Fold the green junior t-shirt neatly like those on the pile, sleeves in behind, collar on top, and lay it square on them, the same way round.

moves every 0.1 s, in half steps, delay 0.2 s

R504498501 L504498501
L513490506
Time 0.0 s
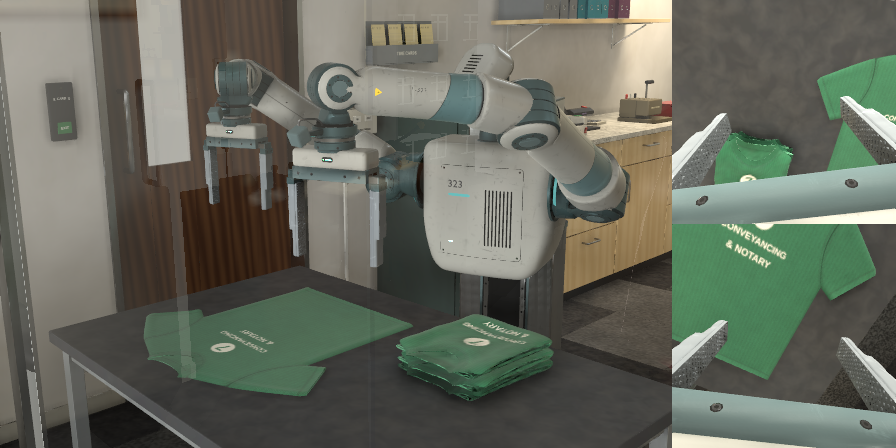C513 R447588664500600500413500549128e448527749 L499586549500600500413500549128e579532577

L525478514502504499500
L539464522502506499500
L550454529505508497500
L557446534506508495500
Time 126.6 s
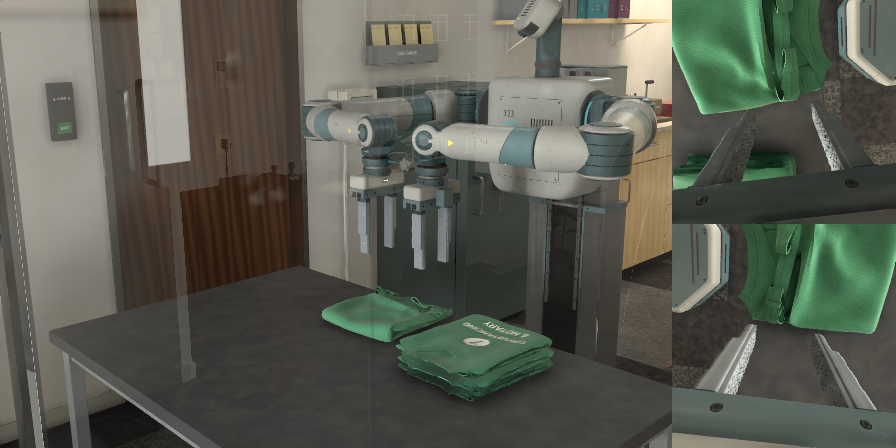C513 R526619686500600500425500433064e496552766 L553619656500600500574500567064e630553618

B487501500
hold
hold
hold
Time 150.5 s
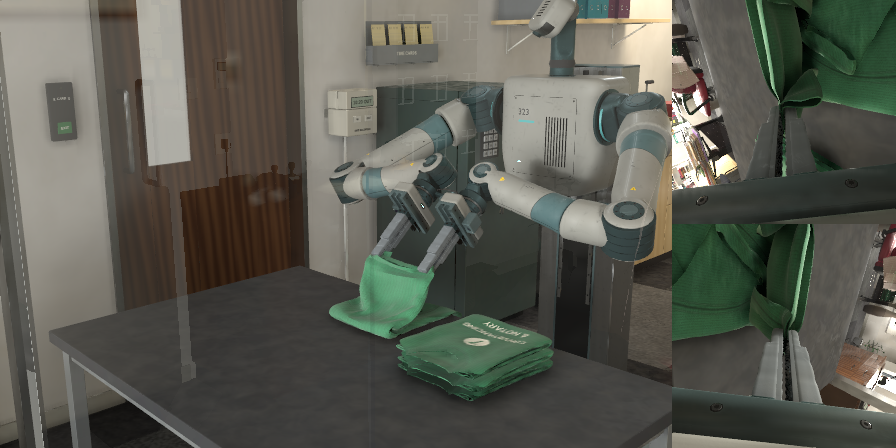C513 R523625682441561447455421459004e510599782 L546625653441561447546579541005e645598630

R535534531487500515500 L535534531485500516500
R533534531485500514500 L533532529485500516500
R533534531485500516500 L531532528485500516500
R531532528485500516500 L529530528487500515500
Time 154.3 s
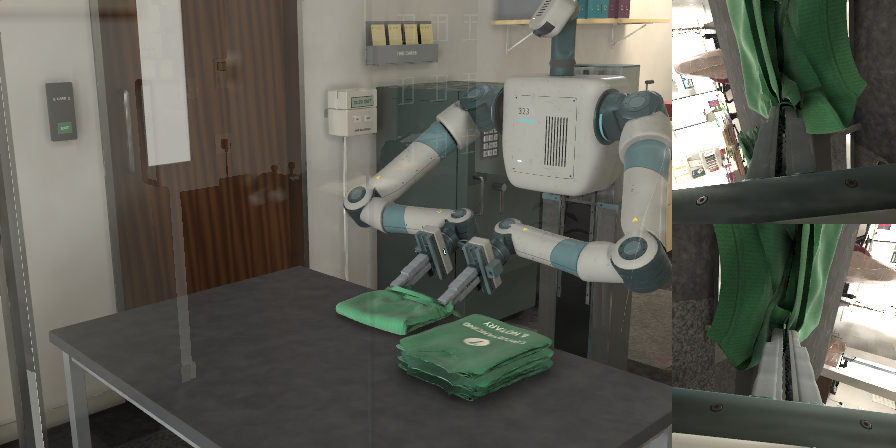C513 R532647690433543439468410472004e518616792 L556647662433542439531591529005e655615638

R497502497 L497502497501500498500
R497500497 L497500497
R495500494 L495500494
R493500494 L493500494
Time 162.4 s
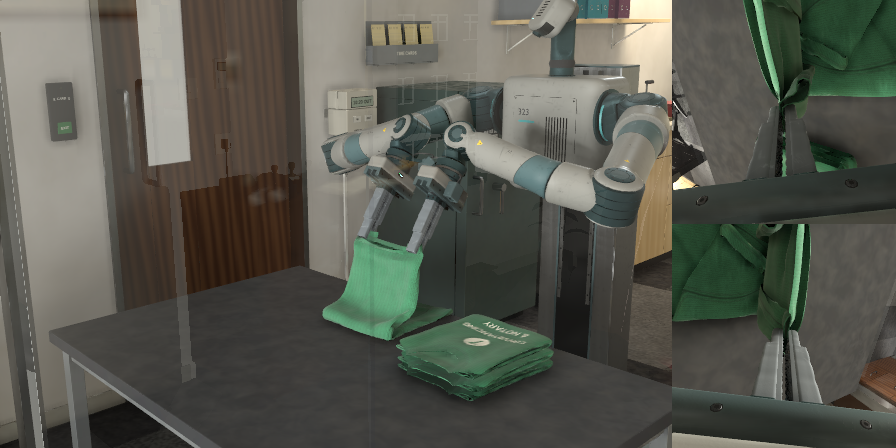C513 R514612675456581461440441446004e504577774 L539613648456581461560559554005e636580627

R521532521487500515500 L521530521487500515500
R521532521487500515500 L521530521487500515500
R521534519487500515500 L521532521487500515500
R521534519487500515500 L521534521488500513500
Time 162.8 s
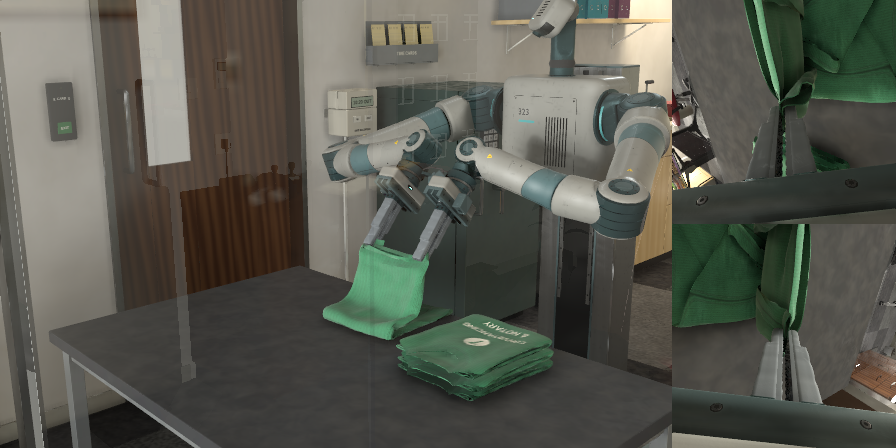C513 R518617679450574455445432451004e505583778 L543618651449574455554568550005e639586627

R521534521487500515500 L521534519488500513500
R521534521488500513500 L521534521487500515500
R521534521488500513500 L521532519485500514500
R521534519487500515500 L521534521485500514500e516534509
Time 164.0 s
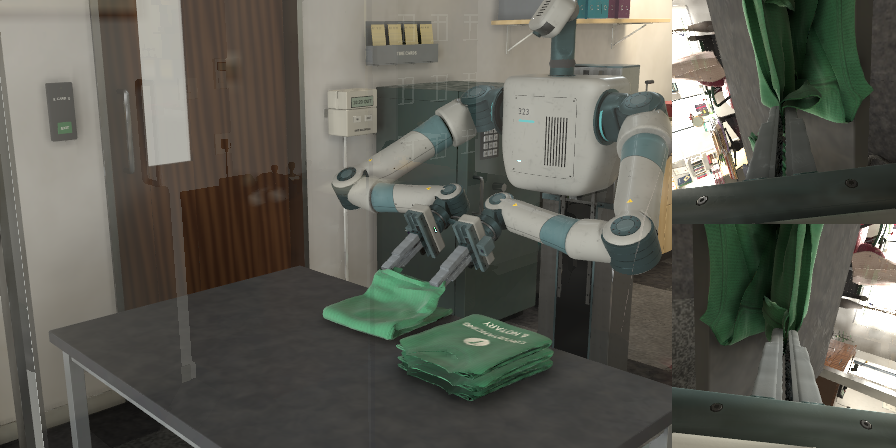C513 R527635688434547441465412468004e511603786 L552636660434547441534588532005e648605633

R513526512491500510500 L513524512491500508500
R513526512491500508500 L513524512491500508500
R513524512491500508500 L513522512491500510500
R511522512491500510500 L511522512493500510500
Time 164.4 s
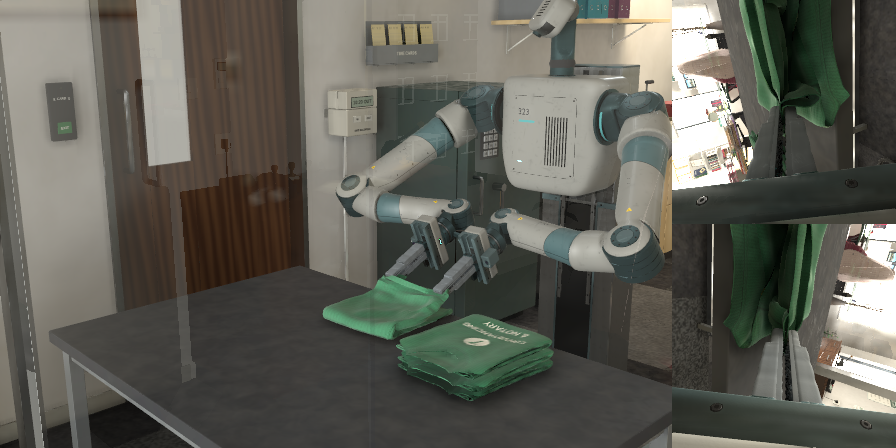C513 R529640690432540439471408474004e514609789 L554640662432540438530592527005e650610636

R511522512493500510500 L511520512493500510500
R510520509493500508500 L510518509493500508500e503514509
R508514507 L508512507
R505506504497500503500 L503506503497500503500
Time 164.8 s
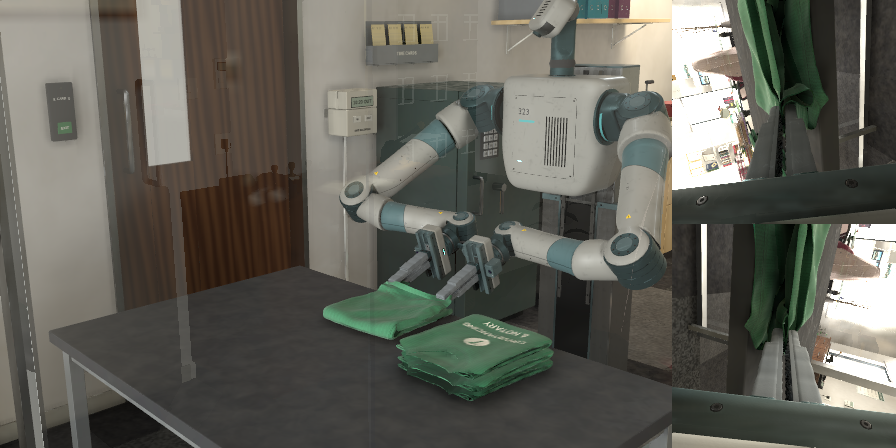C513 R531644692430533437476406478004e516613790 L556644664430533437524594523005e652614638

L501500502
hold
hold
hold
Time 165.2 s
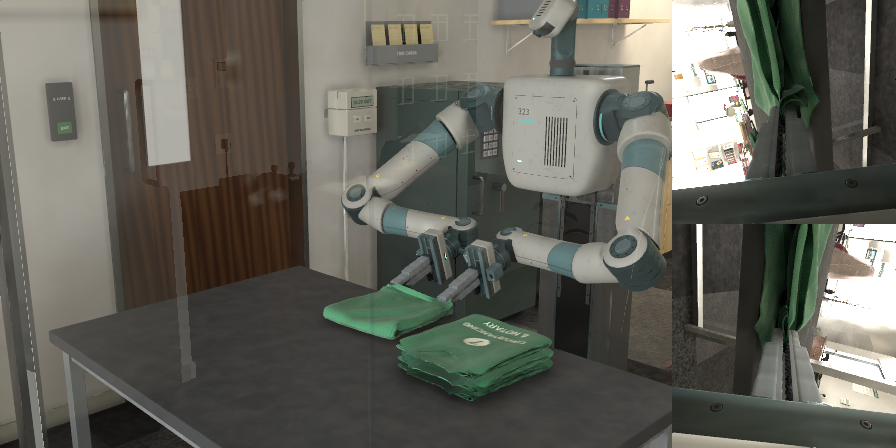C513 R532645692429531437477405479004e517614791 L556645664429531436523595521005e652614638

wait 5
R502502501500500500500 L502502501
R502506501501500498500 L502506501501500498500
R502508501 L502510501
R501508502502500499500 L502508501501500496500
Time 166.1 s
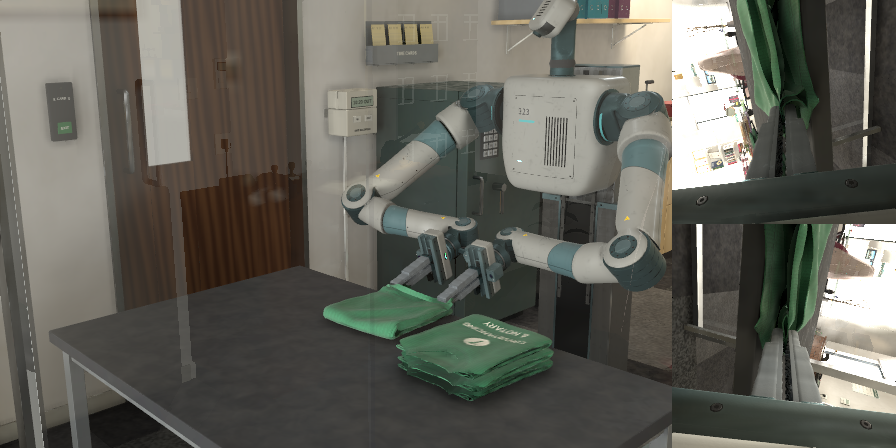C513 R532646692429532437476405479004e517614791 L556646664430532437523595521005e652615638

R501506502502500499500 L504506501
R501504502503498497500 L504504501502500499500
R503502503e496492499
R505500504 L505500504501500498500
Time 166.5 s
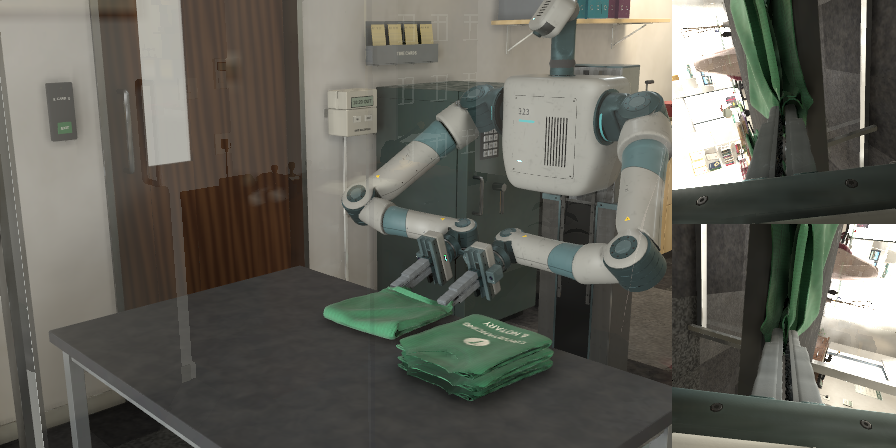C513 R532647692430534437475406477004e517614791 L556647664430533437525594522005e652615639

R507498504 L507500504
R508498507 L508500507
R510498507 L510500507
R512498510 L510498507
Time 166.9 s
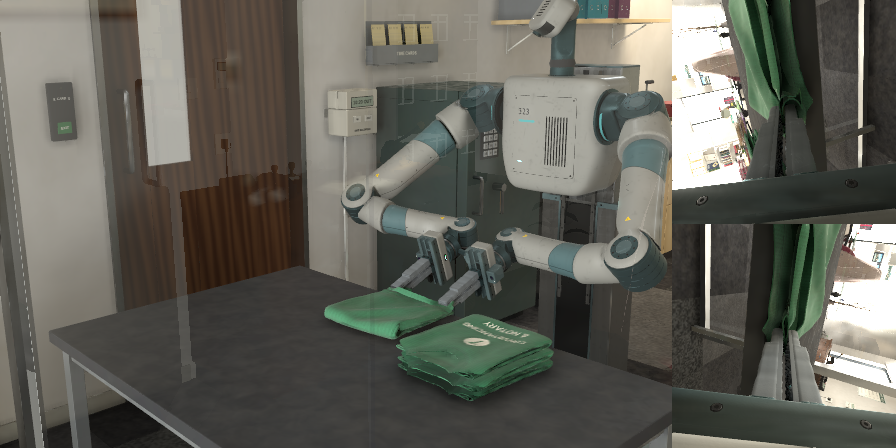C513 R532647693431535437474406477004e517614791 L557647665430534437526594523005e652615639

R512498510 L510498509
R512498510 L510500507
R512498508497502503500 L510500509499500504500
R512498508496502505500 L510498507496500505500
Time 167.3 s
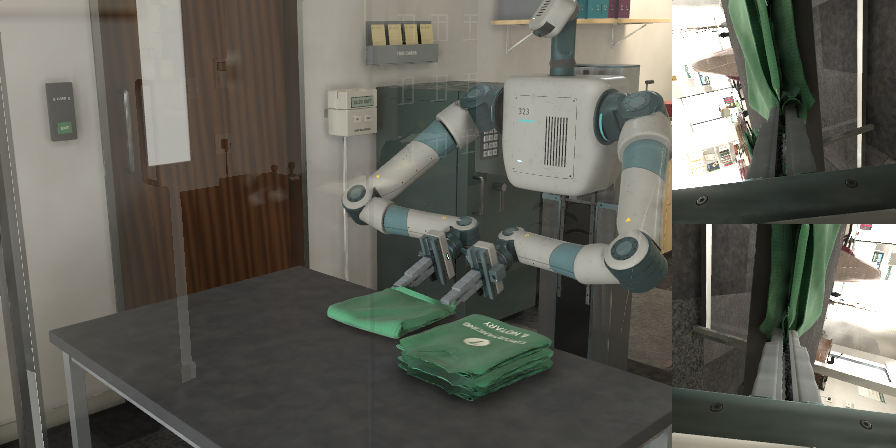C513 R534647694431534437474406477004e517615792 L559647666430534437526594523005e653616639

R510498507494500507500 L508498507494500505500
R510496509494500507500 L508496507494500507500
R508496509494500507500 L507496506494500507500
R510498509494500507500 L508496507494500507500
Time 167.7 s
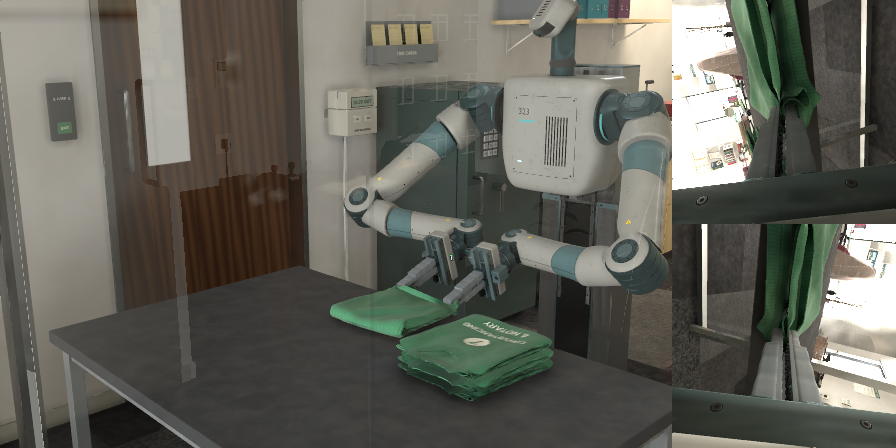C513 R536647695429531436477405479004e519617792 L560647667429531436523595520005e654617640

R510496509494500507500 L508496507494500507500
R510496509494500507500 L508496507494500507500
R510496509494500507500 L507496506494500507500
R510496507494500507500e510514507 L507496506496500507500e508514509
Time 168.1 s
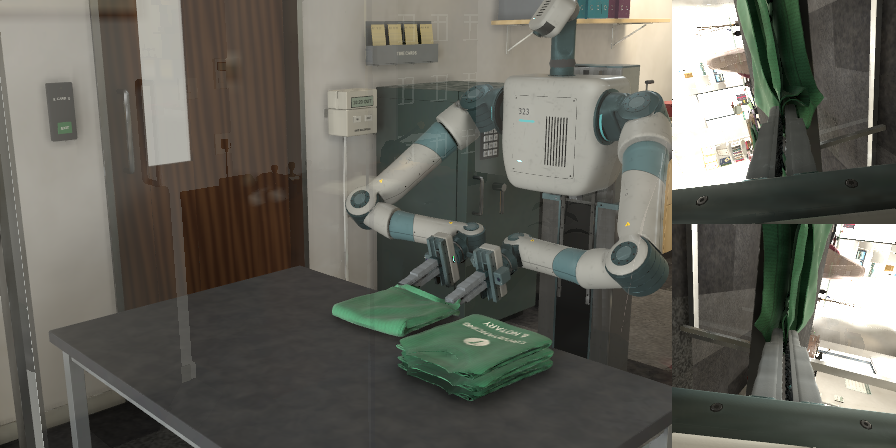C513 R538647697428525435481403483004e520618792 L561647668428525435519597517005e654618641

Re508512507 Le508512507
hold
hold
L502498501
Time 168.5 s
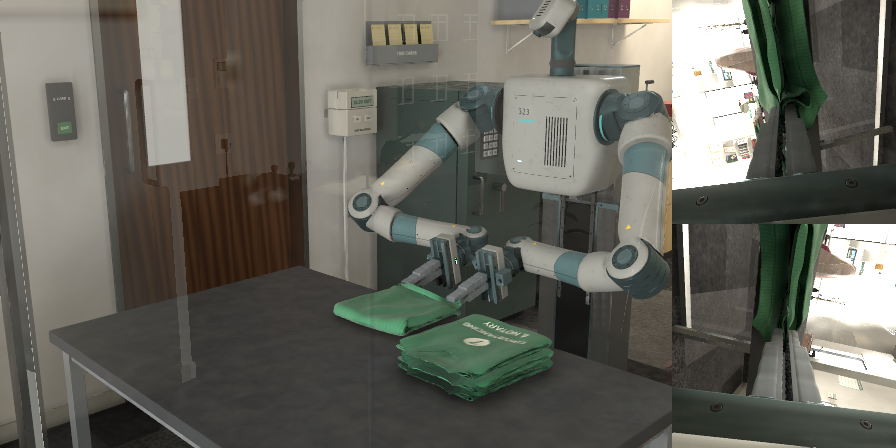C513 R538647698428523435483403485004e521620793 L562647669428523435517597515005e655620642

R501498502
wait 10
R500494500500500500510 L502496501498500499510
R500492500500500500512 L500492500498500499511
R500490500 L500490500
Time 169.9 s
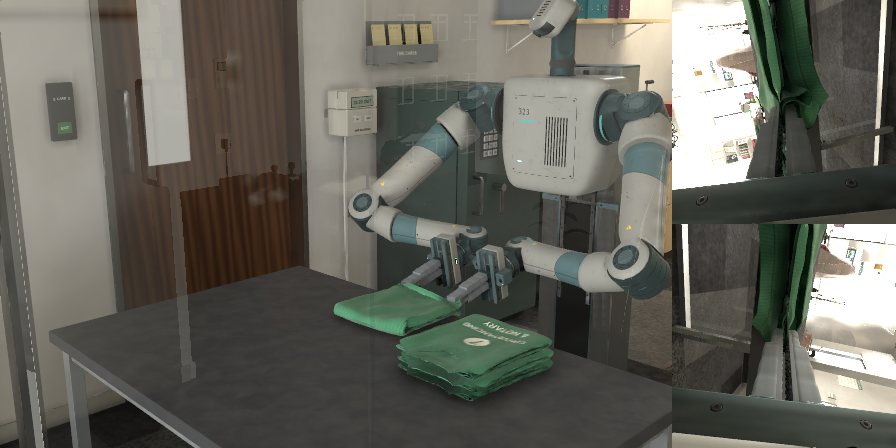C513 R538647698428523435483403485007e521620793 L562647669428523435517597515010e656620642

R500492500499500502503 L500490500500498500504
R500492500 L500492500e503504503
Le510512507
R504496501e505506504 L503496503498500501500
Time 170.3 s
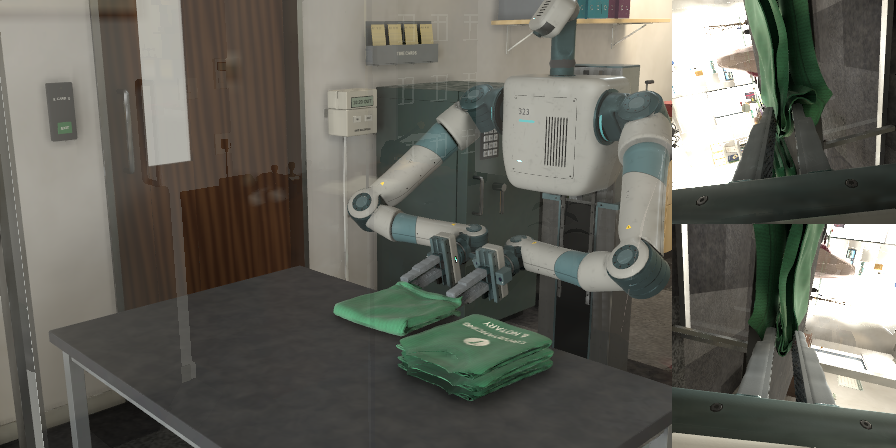C513 R538646698428522435483403485019e521620793 L562645668428523434517597515020e655620642

R507496504499500502500e510514509 L507498506497500503500e519520512
R510498509499500504500e516522517 L512496510496500505500e523524515
R512498514497500503503e517524522 L516498515496500505500e526528518
R516498517496500505500e520526525 L521498519e525528520
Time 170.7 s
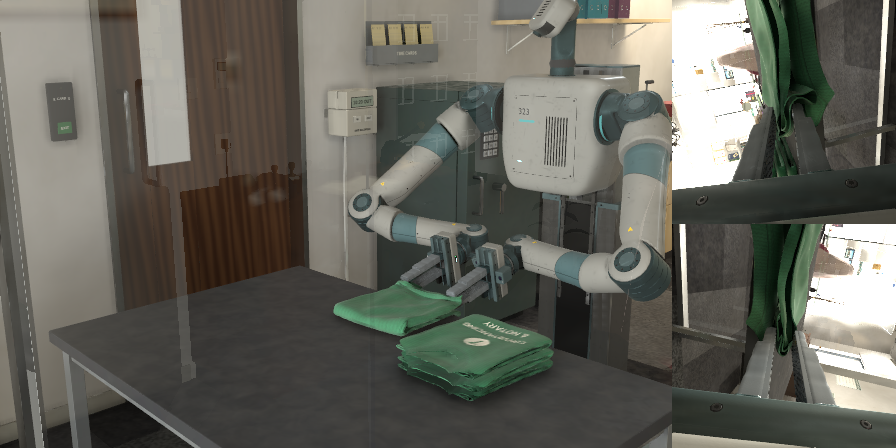C513 R539645698428522435484402485019e522622795 L562645669428521434516598514020e658623644

R517498520e520526525 L523500521497500503503e527528521
R519498520496500505500e522526525 L525498522497500503500e527528523
R521498521e522526525 L526500524496500505500e529528523
R521500521495500503500e524526526 L524498524494500505500e529528523
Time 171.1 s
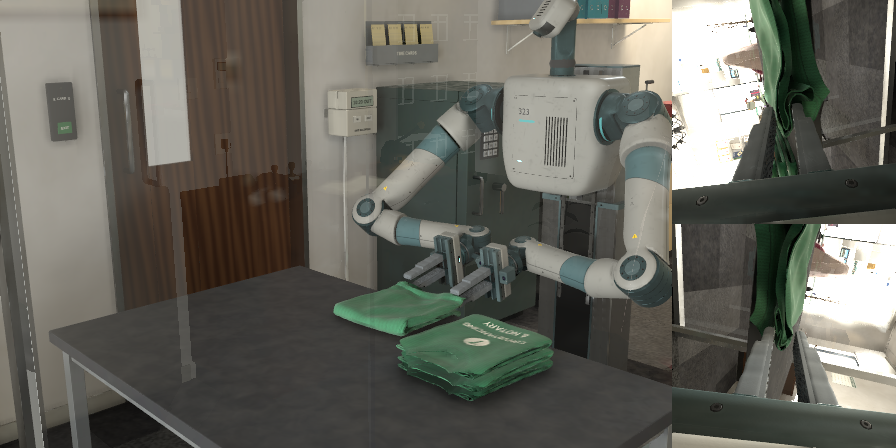C513 R541645701427519434486402487022e526626799 L565645672427519434514598513023e662628647

R520498518495500503500e524524526 L523500521e529526523
R518500518494500505500e524524524 L520500518497500503500e527524523
R516500515496500505507e522522523 L518498516496500505507e527522521
R511502512493500508500e522522523 L513500512493500508500e527522521
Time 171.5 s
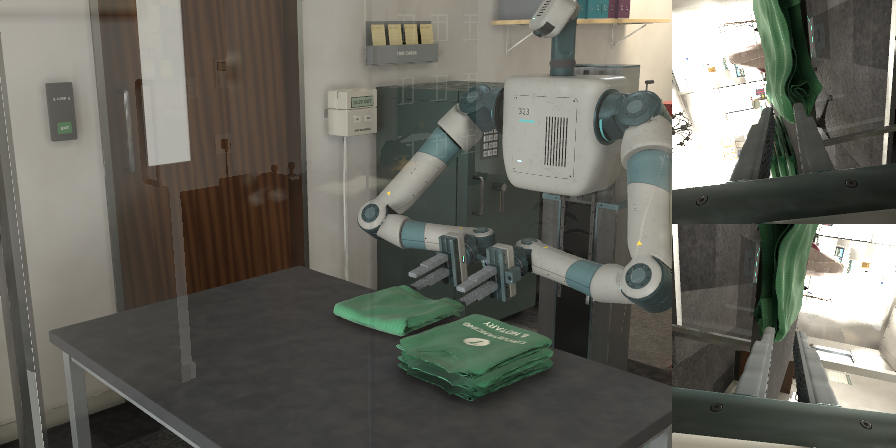C513 R544645704427516434488401489022e530630803 L569645676427516433512599510023e667633652

R510502509491500510513e523522521 L512504510491500510513e525520520
R508506507488500511500e521518519 L508508507488500511500e520516518
R508510507488500513515e517514511 L508510507488500513516
R508512507488500513500 L508512507487500515500
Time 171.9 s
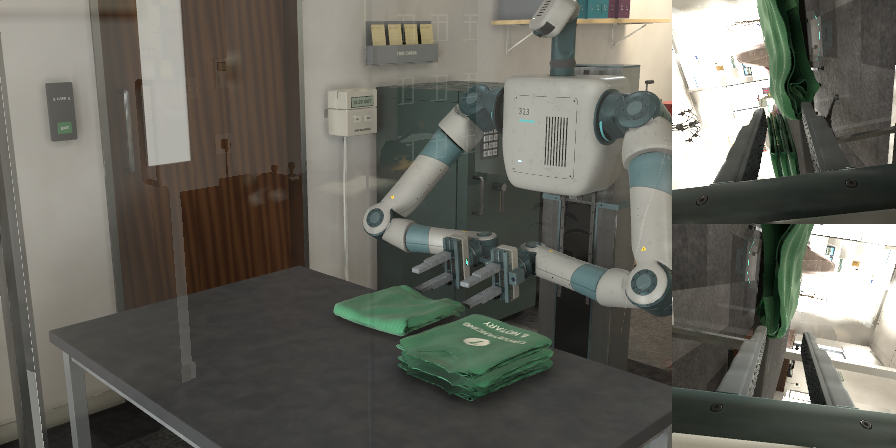C513 R546646706426510433493401493042e534634807 L571646678427510433508599507041e672637655

R507514506490500514515 L508514509488500513514
R507516506490500514500 L507516506488500513500
R507516506488500513511 L507516506488500513512
R507516506488500513500 L505516506488500513500
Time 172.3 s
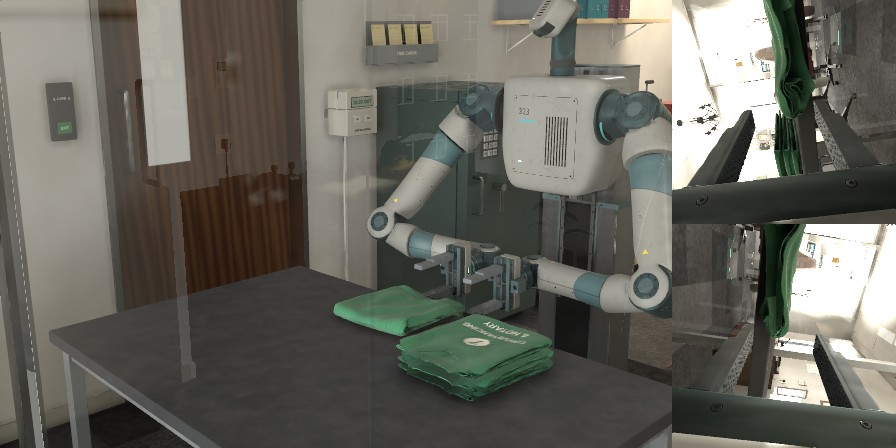C513 R547648707426500433500400500072e536636808 L573648679426499432500600499072e673638658

R505514504488500513505 L505514506488500513505
R503512503490500514500 L503512503488500513500
R503508503490500514500 L503510503490500512500
R502506501 L502506501493502508500
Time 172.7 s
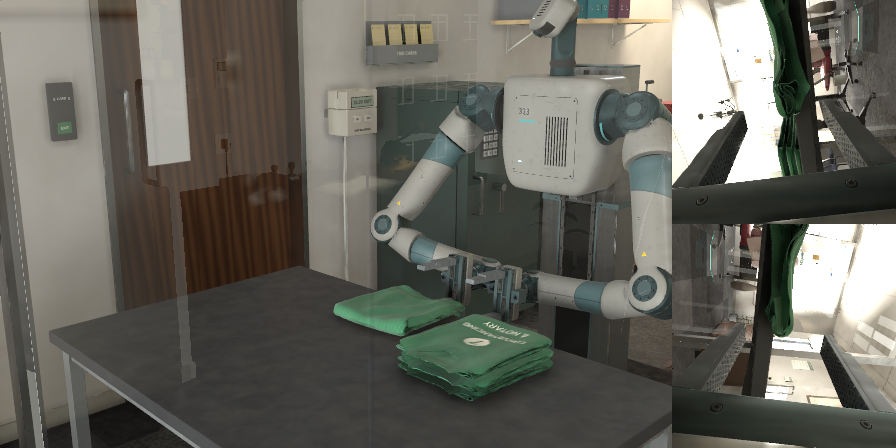C513 R548651707426489434508401507088e539638808 L573651679427488433492599492089e673640660

R499504498494500505500 L499502498496502505500
R493502494 L493500494497500503500
R490500491498500501500 L490502491
R487500488 L485502487498500501500
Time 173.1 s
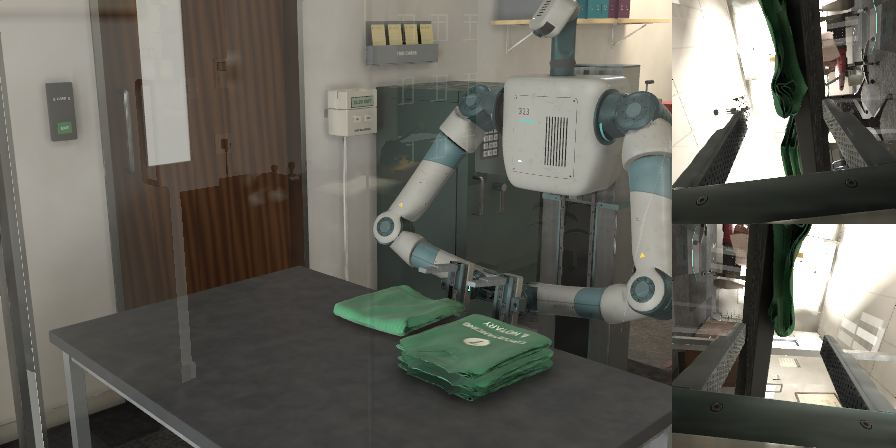C513 R548652707427482434513402511088e540639808 L573652679427482434487598488089e673640660

R484500485499500504500 L484500485
R480500482e488492484 L480500482498500501500e484492489
R477500479 L479500479e482490490
R475498478498500501500 L475500478499500502500
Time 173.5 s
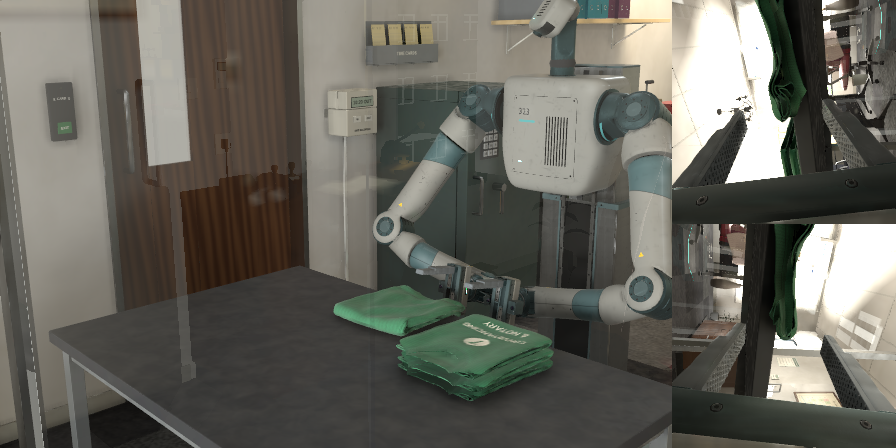C513 R545653705427481434515402512088e539638806 L571653677427480434486598486089e672640660

R475500478 L475498478499500502500
L484498485
R492498493
hold
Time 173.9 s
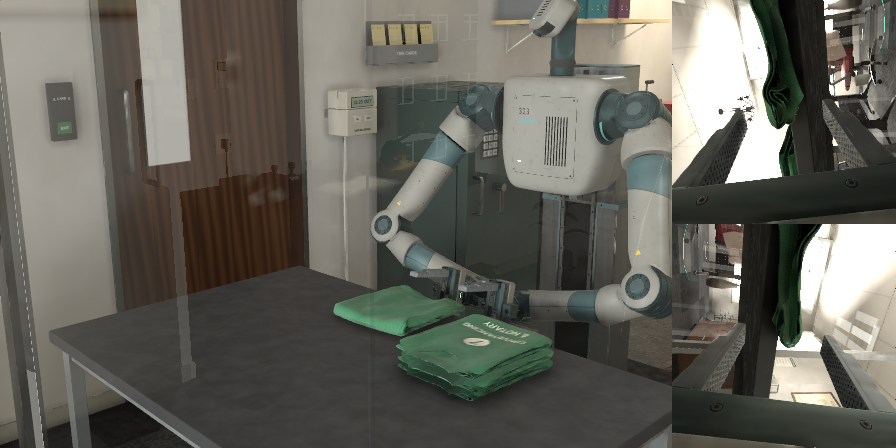C513 R541653701427479435516402514088e537637804 L566653673428479434485598486089e669638659

hold
hold
R497498497 L495498496
R492498491 L490496491
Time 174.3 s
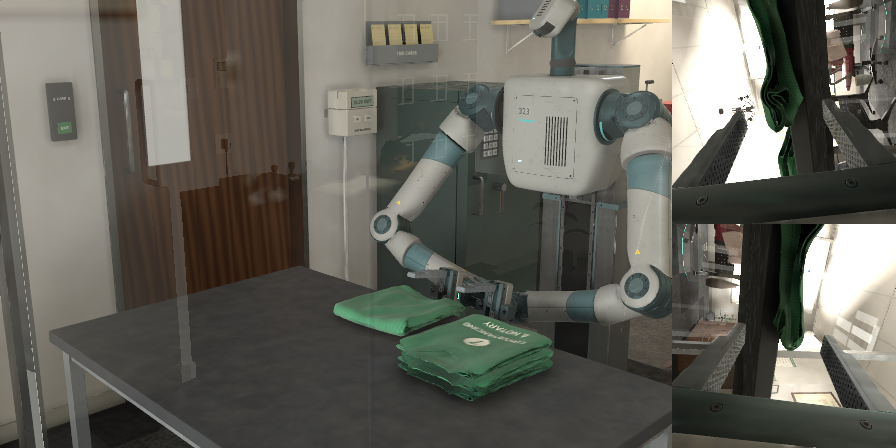C513 R540653700427479435515402513088e537636804 L566653672428479434485598486089e669638658

R489496488 L487496488
R489496488500498500497 L486496490500502500497
R490494491 L488496490
R492496493 L490494491
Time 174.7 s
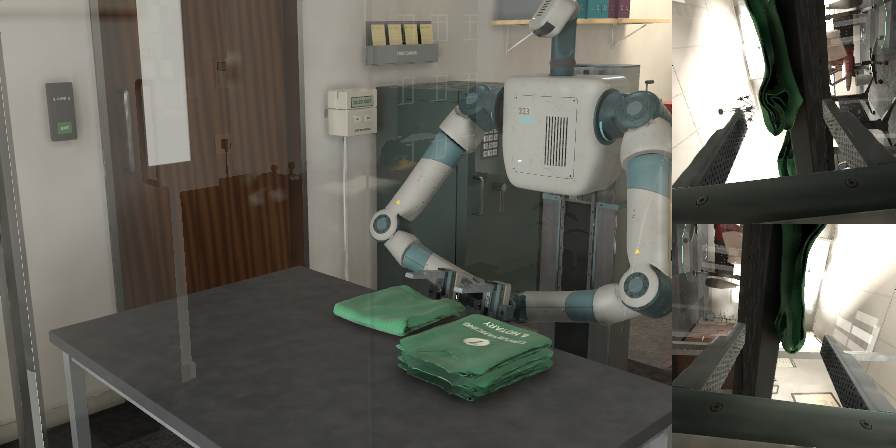C513 R539653699427479435516402514085e537636803 L564653671428479434485598486086e668638658

R493496494 L492494493
R495496494500500500494 L493494494499500502494
R497494497
R497494497500500500491 L497494497500500500491
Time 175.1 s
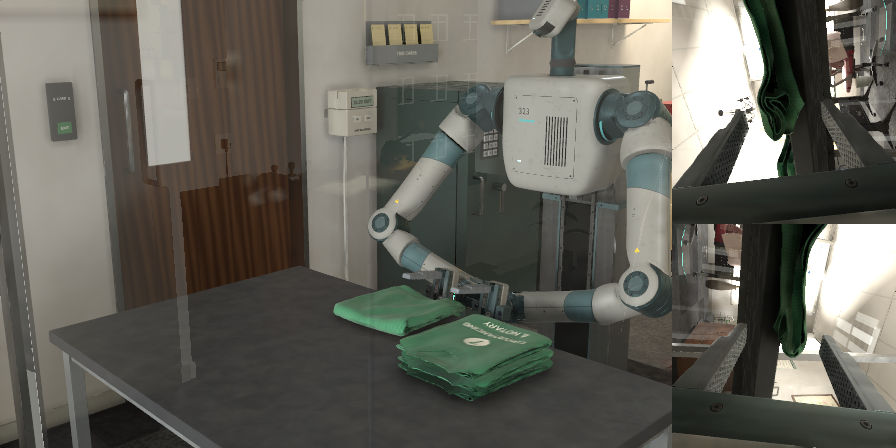C513 R537652697428479434515402514079e536635803 L562652669427479435485598486080e667637657

R498494499 L498494499
R498492499500500500490 L499492498500500500490
R498492499
R499492498498500499492 L501492498500500500491
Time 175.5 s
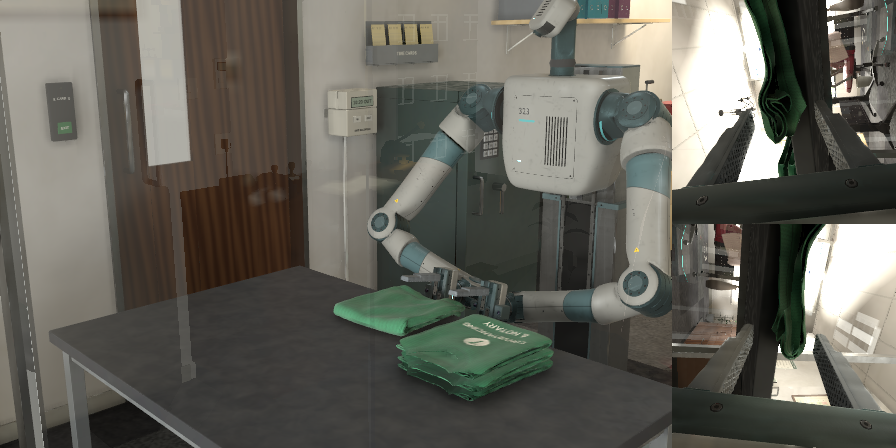C513 R536652697428480434515402513060e535635802 L561651669427479435485598486061e667637657

L500494500
R501494498500500500494 L498494499500500500494
R500494500502500499500 L498494499502500499500
R498494499503500497494 L498494499503500497495
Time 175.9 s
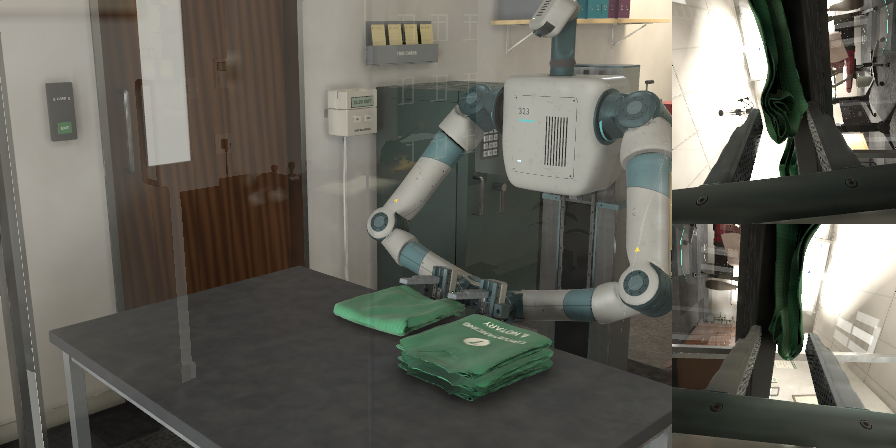C513 R536651696428480434515402514046e535635802 L561651668427479435485598486046e667636656

R498494499506500495500 L501494498506500495500e497492489
R498494499506500495492 L501496498506500493491
R501494498506500493500 L499496498506500493500
R501496498506500493497e490492497 L498496499504500493497
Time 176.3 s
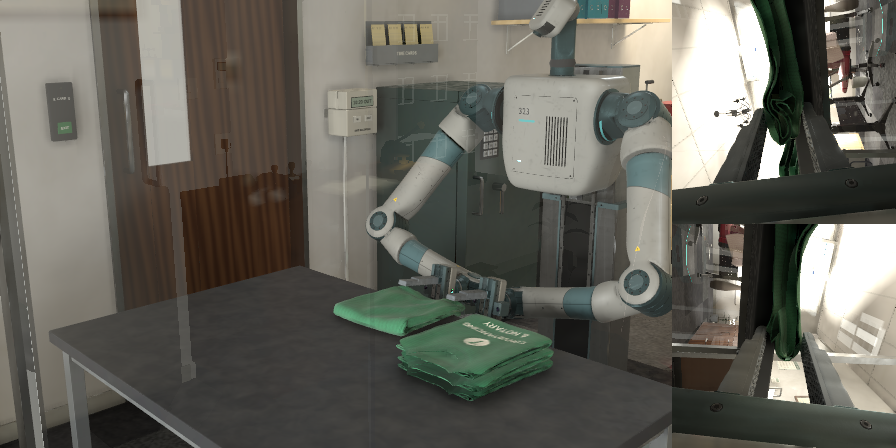C513 R536650696427483434513401511032e534634803 L561650668427483434487599489032e667636655

R501496498506500493500 L498494499504500493500
R500498500506500493496 L500496500506500493497
R500498500506500493500 L500496500506500493500
R500496500507500492497 L501496502508500494497
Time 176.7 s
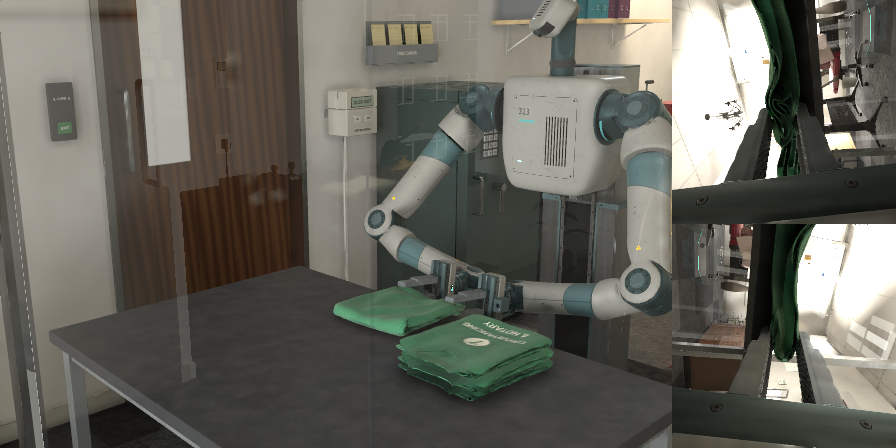C513 R535650696426488433509401508025e533633803 L560650667426488434491599492026e667635654

R500496500507500492500 L501496502507500492500
R500496500507500492494 L500498500507500492493
R502496501507500492500 L500498500507500492500
R501498502509500492492 L500498500507500492492
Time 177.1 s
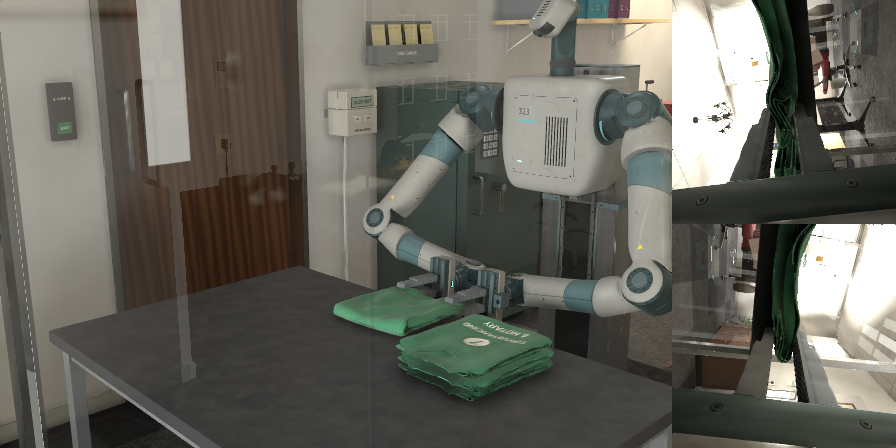C513 R535649696426495433504400504016e532632803 L560649668426494433496600496016e667634653

R501500502506500495492 L502500501506500493492
R499504502 L502504501
hold
hold
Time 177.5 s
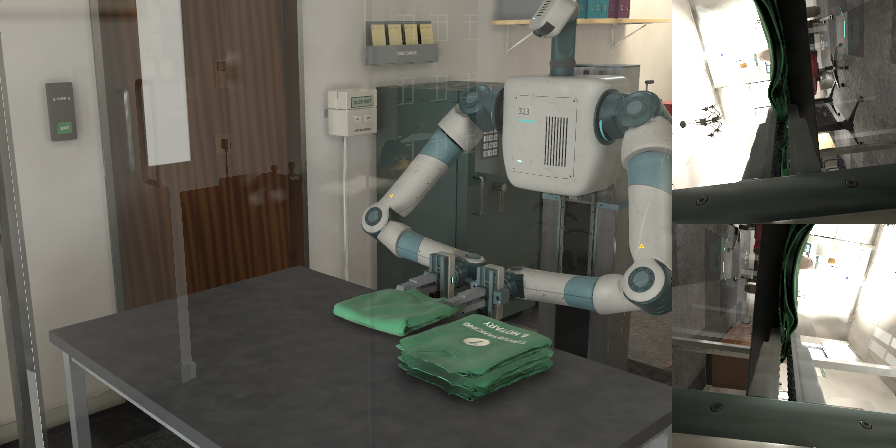C513 R535650696426500433500400500008e531632804 L560650667426500433500600500009e668634652

hold
R502498501
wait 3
R502490501503500497500 L502490501503500497500
R502480501507500492500 L502482501506500493500
R501472502507500490500 L502474501509500490500
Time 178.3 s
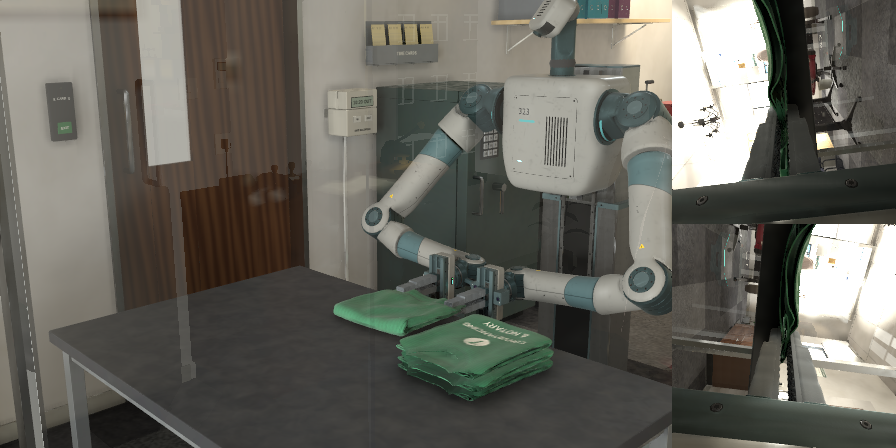C513 R535650696426500433500400500008e531632804 L560650667426500433500600500009e668634652

R501472502510500488500e483484495 L502472501509500490500
R501472502510500488500e484484491 L501470502509500490500
R502470501509500490500e484484491 L501470502509500490500
R502470501509500490500e486486490 L502468501509500490500
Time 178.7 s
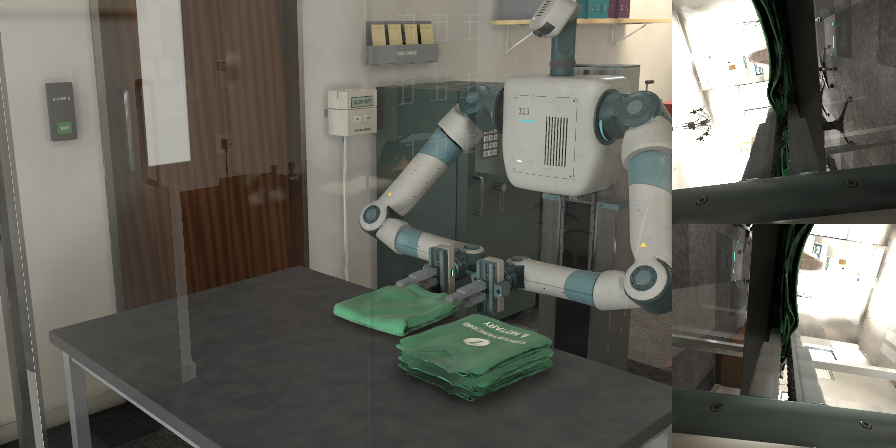C513 R535646696426508433494400495008e529629803 L560646667426508433506600505009e667632650

R502470501510500488500 L502468501510500488500
R502468501512500487500 L500468500512500487500
R498468499513500485500 L498468499513500485500e477480485
R495466496515500484500 L495468496515500484500e472476483
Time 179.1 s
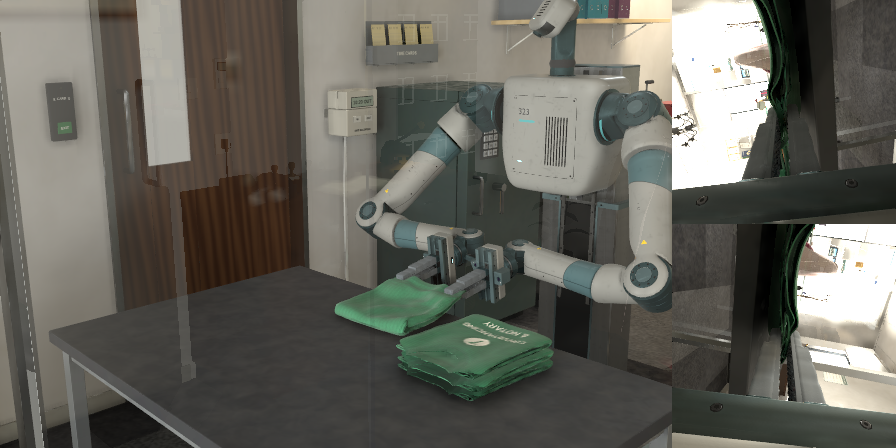C513 R535641696427517434487401489008e526627802 L560641667426516434512599511009e666630648

R493468494515500484500 L493468494515500484500e470474483
R492466491515500484500 L492466491515500484500
R490466491515500484500 L490466491515500484500
R486466490515502484500 L487466488515498484500
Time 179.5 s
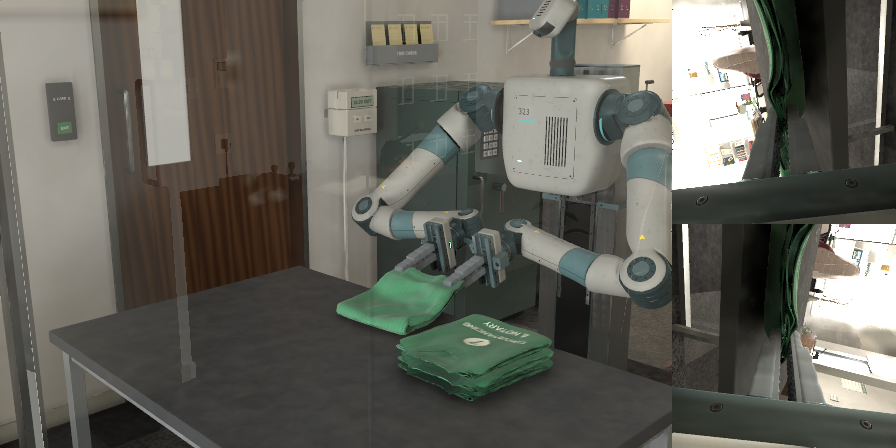C513 R534636695429530436478404480008e523623798 L559636667429529436522596519009e661626645

R485464487515500484500 L487466488516498482500
R486466485516500482500 L485464487516500482500
R486464485516500482500 L485464487516500482500
R485464487516500482500 L485464487515500484500
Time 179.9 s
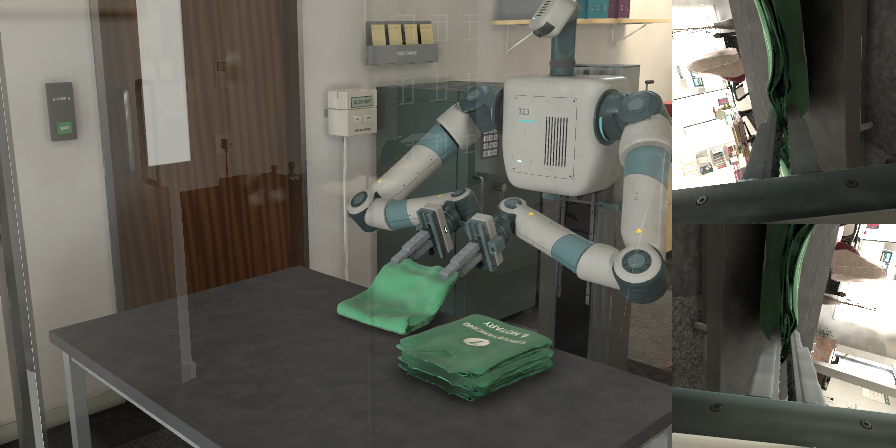C513 R532630693433542439469409472008e520618793 L557631664433542439531591528009e655621643

R485464487515500484500 L485464487515500484500
R487464488515500484500 L487464488515500484500
R489464488515500484500 L489464488516500482500
R490462491515500484500e481458465 L490462491516500482500
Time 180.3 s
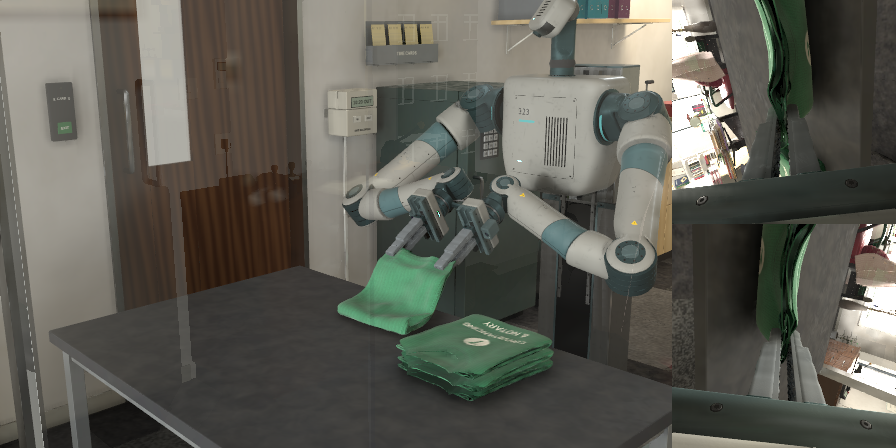C513 R529625690438555444459416463008e517613787 L554625662438554444540584536009e649616641

R492462491515500484500 L492462493516500482500
R493462494516500482500 L493462494515500484500
R495462494516500482500 L495462496515500484500e464460489
R495462496516500482500e482450470 L495462496515500484500e465448483
